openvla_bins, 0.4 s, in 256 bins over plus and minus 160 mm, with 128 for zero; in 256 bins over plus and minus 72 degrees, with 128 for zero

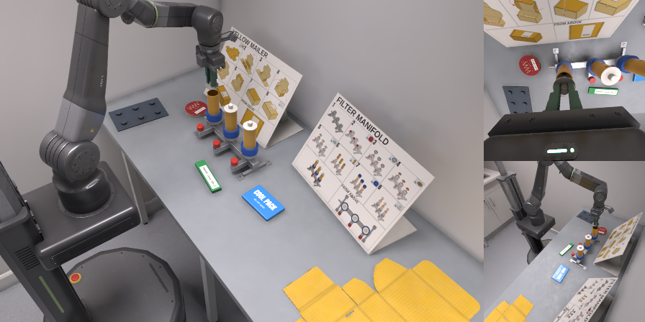R -104 -276 1471, -1 71 71, 59 58 -57, 15. Base. Camera 1087, 0 -70 -71

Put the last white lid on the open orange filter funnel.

130 130 129 128 128 128 28 128 128 128
